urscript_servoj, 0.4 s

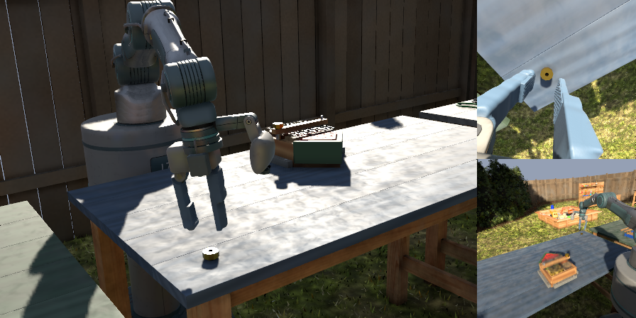R joints 28 68 42 7 67 27, 728 -343 833, 10 6 -99, 84 53 12, 38. Torso joints 126. Base. Camera 1367 -916 1191, -68 68 -28, 71 70 -5
servoj([0.4904, 1.1818, 0.7248, 0.1136, 1.1727, 0.4767])
rq_move(147)
set_torso([0.126])
set_base([0.000, 0.000, 0.0000])

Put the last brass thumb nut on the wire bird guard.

servoj([0.4899, 1.2075, 0.7214, 0.1135, 1.1448, 0.4751])
